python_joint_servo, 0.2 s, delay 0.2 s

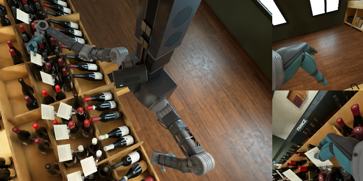R joints 31 45 45 63 76 -100 31, 502 -635 642, 33 92 -21, 87 -38 -30, 0, tips 16 40 124, 20 54 125, 4 52 125, -12 49 121. L joints -16 113 -43 135 -109 69 50, 128 512 354, 12 36 -93, 99 -10 9, 96, tips 15 12 123, 21 -106 124, 4 -106 125, -13 -107 122. Torso joints 491. Base. Camera 437 347 1843, -28 -27 -92, -81 59 7
right.servo_j([0.547, 0.786, 0.790, 1.099, 1.322, -1.738, 0.542])
right.gripper.move(0.000)
right.move_thumb(0.016, 0.040, 0.124)
right.move_index(0.020, 0.054, 0.125)
right.move_middle(0.004, 0.052, 0.125)
right.move_ring(-0.012, 0.049, 0.121)
left.servo_j([-0.283, 1.974, -0.758, 2.355, -1.906, 1.199, 0.876])
left.gripper.move(0.096)
left.move_thumb(0.015, 0.012, 0.123)
left.move_index(0.021, -0.106, 0.124)
left.move_middle(0.004, -0.106, 0.125)
left.move_ring(-0.013, -0.107, 0.122)
torso.move(0.491)
base.move(0.000, 0.000, 0.000)

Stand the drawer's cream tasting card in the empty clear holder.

right.servo_j([0.549, 0.792, 0.790, 1.089, 1.322, -1.741, 0.536])
right.move_thumb(0.016, 0.039, 0.124)
right.move_index(0.020, 0.055, 0.125)
right.move_middle(0.004, 0.053, 0.125)
right.move_ring(-0.012, 0.050, 0.121)
left.servo_j([-0.283, 1.974, -0.758, 2.356, -1.906, 1.198, 0.877])
